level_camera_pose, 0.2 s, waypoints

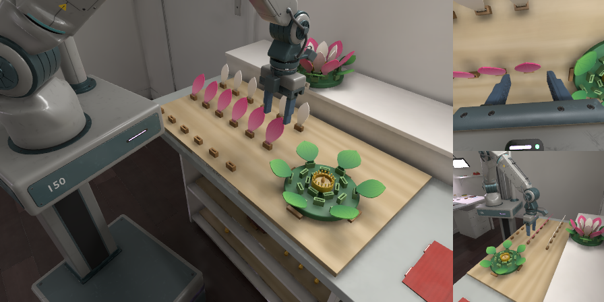R 126 431 681, -4 100 -4, 62 0 -78, 61. Base. Camera 549, -1 63 77, 100 2 0
R531608420496600496562500422061 B500500500

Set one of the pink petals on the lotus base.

R531609421496600496564499423061 B499500500
